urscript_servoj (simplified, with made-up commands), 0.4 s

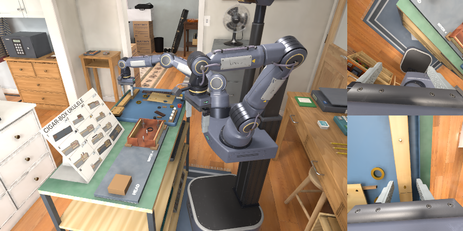R joints 24 64 -3 26 -15 82 -95, 612 -484 919, 1 0 -100, 94 -33 1, 54. L joints 7 -10 5 102 -19 87 16, 302 327 1151, 0 0 -100, 30 -96 0, 110. Torso joints 521. Base. Camera 479 1031 1606, -11 -85 -51, -99 14 -2
right: servoj([0.4161, 1.1094, -0.0571, 0.4551, -0.2614, 1.4307, -1.6520])
right: rq_move(130)
left: servoj([0.1307, -0.1731, 0.0954, 1.7868, -0.3402, 1.5271, 0.2809])
left: rq_move(0)
set_torso([0.521])
set_base([0.000, 0.000, 0.0000])

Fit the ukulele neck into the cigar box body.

right: servoj([0.4292, 1.1506, -0.0586, 0.4643, -0.2612, 1.3876, -1.6410])
set_base([0.000, 0.000, 0.0001])
